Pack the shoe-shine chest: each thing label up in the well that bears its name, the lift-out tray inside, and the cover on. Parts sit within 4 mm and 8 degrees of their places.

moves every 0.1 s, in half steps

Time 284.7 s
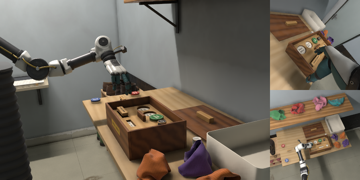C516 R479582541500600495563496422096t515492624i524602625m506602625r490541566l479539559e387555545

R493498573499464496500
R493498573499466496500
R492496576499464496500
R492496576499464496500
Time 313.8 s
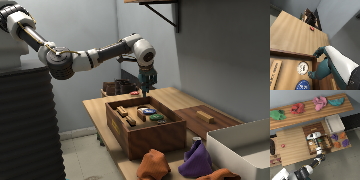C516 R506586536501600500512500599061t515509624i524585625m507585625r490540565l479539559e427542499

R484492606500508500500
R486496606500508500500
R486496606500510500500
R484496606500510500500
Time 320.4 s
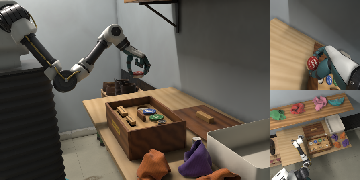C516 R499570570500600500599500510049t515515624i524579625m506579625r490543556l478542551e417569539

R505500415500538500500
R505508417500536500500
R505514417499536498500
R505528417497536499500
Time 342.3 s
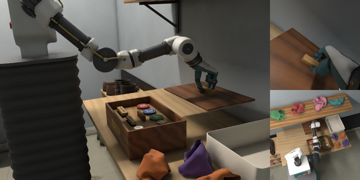C516 R570583525503600501593497535018t515529624i524562625m507563625r490542556l478542551e467543512

hold
R498492501
hold
R498490501
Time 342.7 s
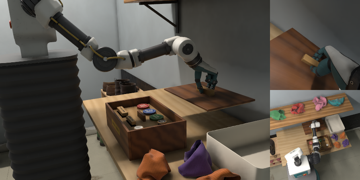C516 R570583525503600501593497535018t515529624i524562625m507563625r490542556l478542551e467542512

hold
R491488499
R474478493
R455470487
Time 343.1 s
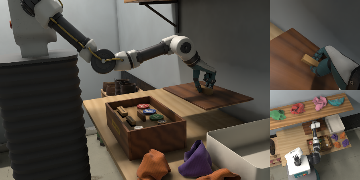C516 R567581523504600501594496535018t515529624i524562625m507563625r490542556l478542551e465544510

R430472479
R414480475501502502500
R405486469
R405488469
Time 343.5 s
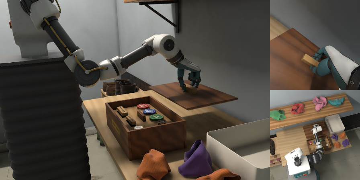C516 R551578518503600501594496534018t515529624i524562625m507562625r490542556l478542551e451553498

R403490470501502502500
R403494470
R403496470499502503500
R405496469
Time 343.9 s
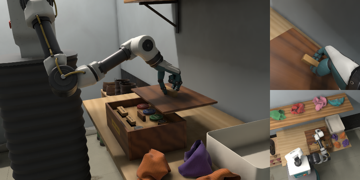C516 R528578510503600501594497533018t515529624i524562625m507562625r490542556l478542551e433554479

R405496469500502500500
R405498469
R414500475501502502500
R426502479
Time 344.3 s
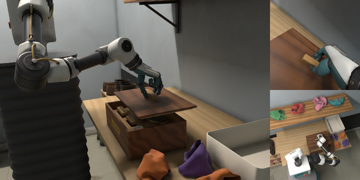C516 R508579503503600501595497531018t515529624i524562625m507562625r490542556l478542551e418539454

R441508484
R454514492e499408445
R475510496e501452474
Re505480490
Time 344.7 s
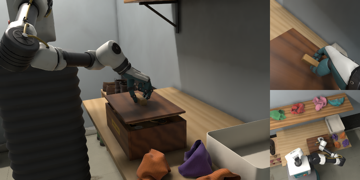C516 R500581501503600501595497531018t515529624i524562625m507562625r490542556l478542551e415520441

R501496504e509492495
Re507494495
Re507494495
Re507494495
Re505496496
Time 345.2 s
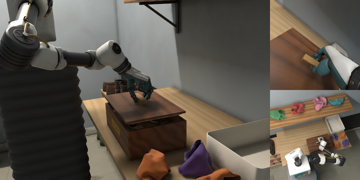C516 R500582501502600501595497531018t515529624i524562625m507562625r490542556l478542551e416520441

Re505496496
R502500506e497510503
R503506507e487538518
R503510507501500502500e483550523
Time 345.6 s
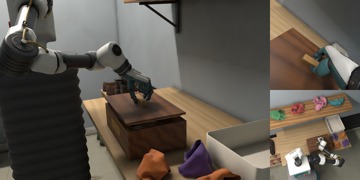C516 R500583501502600501595498531018t515529624i524562625m507562625r490542556l478542551e414524443

R501510508e486540520
R500510504500500500500e489528515
R501512504e490524514
R501510504e493520509
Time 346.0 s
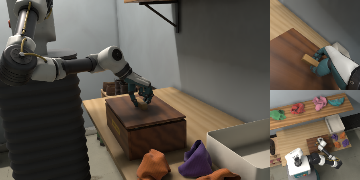C516 R500587502502600501595498531018t515529624i524562625m507562625r490542556l478542551e410533448

R500510504
R500504504
hold
R501496504
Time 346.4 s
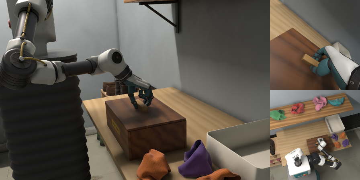C516 R500588502502600501595498531018t515529624i524562625m507562625r490542556l478542551e408536450

hold
hold
R499498503t501516495i499493498m499493497
Rt500499500i500499500m500499500
R501496502t500498500i500502500m500502500
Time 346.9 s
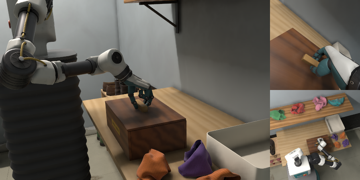C516 R500588502502600501595498531021t515528624i524563626m507564626r490542556l478542551e408536450

Rt500496500i500504500m500504500
Rt500491500i500511500m500511500r500499502l500499501
R499496503t500477500i500522500m500521500r500497503l501497503
R499494503t500470500i500530500m500524501r500498506l500499504
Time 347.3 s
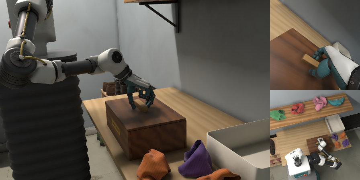C516 R500588502502600501595498531052t515513625i524580626m507579626r490540558l478540553e409535450

R501492504t500477500i499522500m500525500r500499504l500499503
R502488506t500487499i499514499m499516499r500500503l500501504
R501482508t500496500r500500502l501499504
R500472513499500503500r500500502l501499504
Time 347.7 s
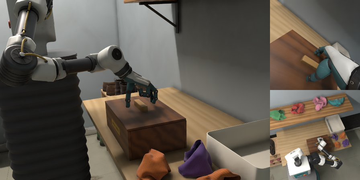C516 R500585502502600501595498531090t515494624i523599625m506599625r490540563l478539558e410533448

R505462519r500500502
R512454526498500505500r500500502
R516450530497500510500r500500502
R521450533497500510500
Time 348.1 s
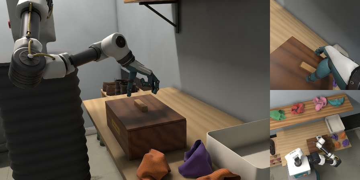C516 R502575507497600500595503531090t515494625i523599625m506599625r490540565l479539559e416536451

R521452533496500508500
R519458529496500508500
R515468524498500505500
R510482515499500503500
